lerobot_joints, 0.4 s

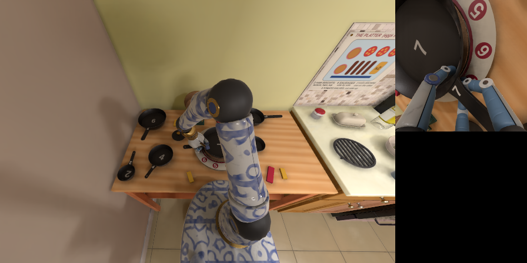R joints -22 30 11 118 -36 47 -45, 421 123 42, 6 -35 -93, -24 90 -36, 12, tips 0 -20 151, -13 2 126, -5 8 142. Torso joints 577. Base. Head 0 52. Camera 16 151 715, 62 0 -78, 0 -100 0
{"j1.pos": -22.0, "j2.pos": 30.5, "j3.pos": 11.3, "j4.pos": 117.6, "j5.pos": -35.6, "j6.pos": 46.6, "j7.pos": -44.7, "grip.pos": 9, "thumb_x.pos": 0.0, "thumb_y.pos": -19.8, "thumb_z.pos": 151.4, "index_x.pos": -13.0, "index_y.pos": 1.5, "index_z.pos": 125.8, "middle_x.pos": -4.8, "middle_y.pos": 8.3, "middle_z.pos": 142.0, "t1.pos": 576.9, "forward.pos": 0.0, "left.pos": 0.0, "turn_left.pos": 0.0, "pan.pos": 0.0, "tilt.pos": 51.6}

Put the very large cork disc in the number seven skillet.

{"j1.pos": -22.2, "j2.pos": 29.7, "j3.pos": 10.9, "j4.pos": 119.1, "j5.pos": -36.5, "j6.pos": 44.0, "j7.pos": -43.2, "grip.pos": 23, "thumb_x.pos": 0.0, "thumb_y.pos": -29.6, "thumb_z.pos": 152.3, "index_x.pos": 10.8, "index_y.pos": 11.1, "index_z.pos": 142.7, "middle_x.pos": -26.4, "middle_y.pos": 15.3, "middle_z.pos": 146.4, "t1.pos": 576.9, "forward.pos": -0.1, "left.pos": 0.1, "turn_left.pos": 0.0, "pan.pos": 0.0, "tilt.pos": 51.6}
